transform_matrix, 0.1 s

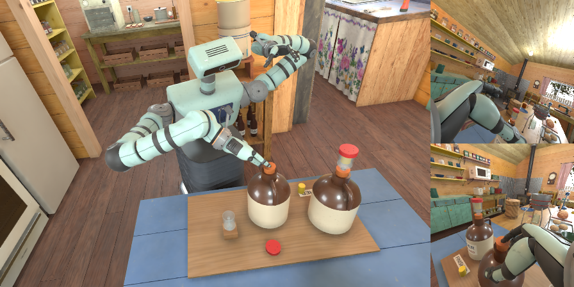R 613 -35 219, 2 68 -73, 100 4 6, 36, tips 13 6 104, 13 73 106, 5 36 62. L 395 180 395, 73 -64 -25, -69 -66 -29, 81, tips 13 10 103, 18 -89 104, 3 -89 105. Camera 1067 -333 693, -75 27 -60, 41 91 -10
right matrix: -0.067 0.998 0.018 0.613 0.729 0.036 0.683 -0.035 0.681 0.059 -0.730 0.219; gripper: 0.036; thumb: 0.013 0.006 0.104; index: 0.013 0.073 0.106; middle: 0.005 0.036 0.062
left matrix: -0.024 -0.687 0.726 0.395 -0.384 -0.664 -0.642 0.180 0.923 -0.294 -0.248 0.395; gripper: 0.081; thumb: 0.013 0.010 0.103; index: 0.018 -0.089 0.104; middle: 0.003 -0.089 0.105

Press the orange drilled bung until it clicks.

right matrix: -0.021 1.000 -0.015 0.614 0.737 0.025 0.675 -0.036 0.675 0.003 -0.738 0.211; gripper: 0.032; index: 0.004 0.063 0.105
left matrix: -0.022 -0.688 0.725 0.398 -0.386 -0.663 -0.641 0.179 0.922 -0.294 -0.251 0.395
